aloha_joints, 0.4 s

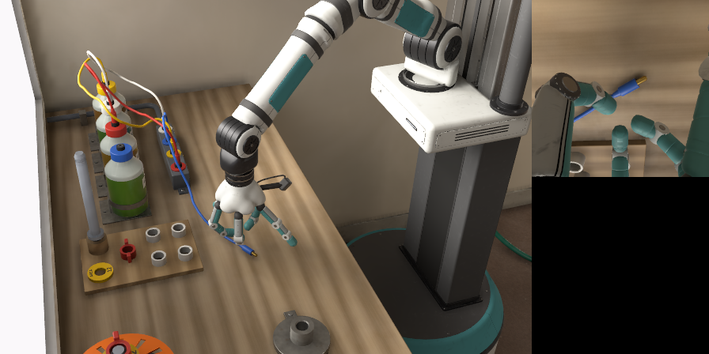R joints -25 48 78 0 53 -8, 638 274 49, 0 0 -100, 84 55 0, 24, tips 0 -20 133, 113 -37 129, 12 16 132, -12 16 132, -105 -34 136. Torso joints 640. Base. Camera 910 1335 998, -24 -77 -59, -95 30 0
[-0.442, 0.844, 1.366, -0.001, 0.930, -0.140, 0.15, 0.000, -0.020, 0.133, 0.113, -0.037, 0.129, 0.012, 0.016, 0.132, -0.012, 0.016, 0.132, -0.105, -0.034, 0.136, 0.640, 0.000, 0.000, 0.000]

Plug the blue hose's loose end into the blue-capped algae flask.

[-0.438, 0.906, 1.370, 0.007, 0.860, -0.096, 0.15, 0.000, -0.020, 0.133, 0.112, -0.036, 0.130, 0.012, 0.016, 0.132, -0.012, 0.016, 0.132, -0.110, -0.036, 0.132, 0.640, 0.000, 0.000, 0.000]
